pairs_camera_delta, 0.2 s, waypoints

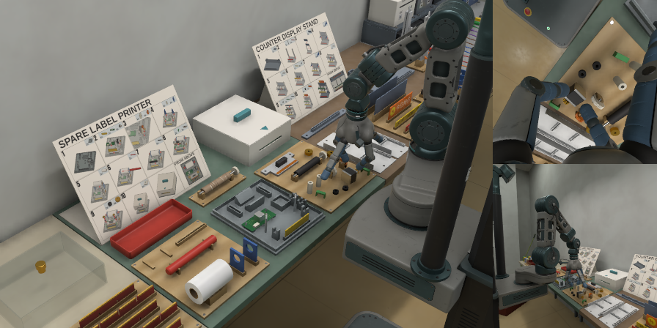R 309 -8 1815, 4 79 62, -68 -43 59, 30, tips 0 -25 157, 124 0 138, 0 25 158, -124 0 138. Base. Camera 1130, 2 -82 -58

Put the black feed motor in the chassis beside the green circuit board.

position x=+11 y=+2 z=+10 rotation rx=+0.4 ry=+2.1 rz=+0.9 grip=+1 thumb thumb_x=+0 thumb_y=+0 thumb_z=+0 index index_x=+0 index_y=+0 index_z=+0 middle middle_x=+0 middle_y=+0 middle_z=+0 ring ring_x=+0 ring_y=+0 ring_z=+0 | base forward=+0 left=+0 turn_left=+0.0
